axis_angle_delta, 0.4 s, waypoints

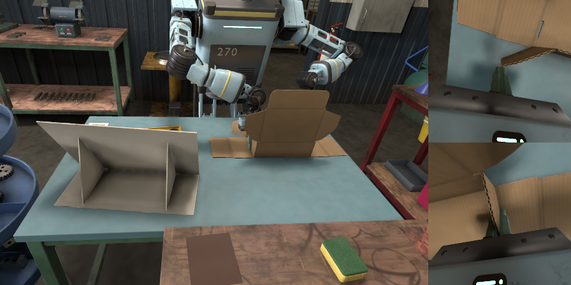R 468 -7 17, 23 -1 -97, -6 -100 0, 3. L 324 294 31, 25 5 -97, -4 -100 -6, 0. Base. Camera 1366 -362 627, -83 18 -53, 18 98 6

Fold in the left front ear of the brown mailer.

right position: 0.1 0.1 -1.2; rotation: 0.25 0.89 0.38 1.4; gripper: 0.0
left position: 4.9 -0.9 0.0; rotation: -0.60 -0.78 -0.17 6.9
base: 0.0 0.0 0.0
